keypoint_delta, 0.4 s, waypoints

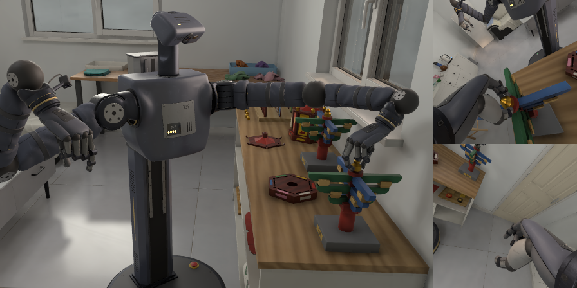R -310 362 816, 0 100 -1, 94 0 -34, 29, tips 15 16 125, 15 77 126, 7 43 74, -10 40 66, -22 39 59. L 426 440 1037, -1 100 0, 98 1 20, 22, tips 15 -27 124, 24 -64 125, 6 -64 125, -10 -43 56, -22 -41 51. Base. Camera 694, 1 35 94, 100 -3 0

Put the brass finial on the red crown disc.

R501500500t500500500m500500500r500500500l500500499 L501500499493500530510501474t501504500i500496500m500496500r500501500l500500500 B500500500
